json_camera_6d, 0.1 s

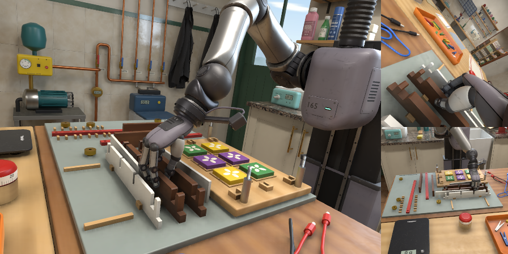R -52 93 462, -12 96 25, -83 4 -55, 7, tips 12 31 105, 17 51 107, 2 50 106, -9 34 55. Base. Camera 261, 12 -96 -25
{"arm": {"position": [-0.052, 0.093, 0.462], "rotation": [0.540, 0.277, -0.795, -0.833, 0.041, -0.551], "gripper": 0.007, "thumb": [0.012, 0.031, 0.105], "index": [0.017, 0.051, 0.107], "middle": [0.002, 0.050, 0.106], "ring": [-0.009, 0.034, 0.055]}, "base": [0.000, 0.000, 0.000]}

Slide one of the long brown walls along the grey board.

{"arm": {"position": [-0.053, 0.094, 0.461], "rotation": [0.538, 0.278, -0.796, -0.835, 0.041, -0.549], "gripper": 0.000, "thumb": [0.010, 0.034, 0.103], "index": [0.018, 0.049, 0.106], "middle": [0.004, 0.044, 0.104], "ring": [-0.009, 0.034, 0.055]}, "base": [0.000, 0.000, 0.000]}
